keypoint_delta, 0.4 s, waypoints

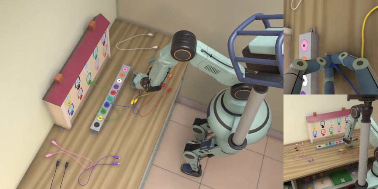R 32 1598 1006, -34 73 59, 37 68 -63, 4, tips 0 -7 143, 11 2 145, -11 3 145. Base. Camera 2420, 4 87 49, 100 -4 0

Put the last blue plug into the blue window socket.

R500483500496492508504508493t500514491i472488479m528488479
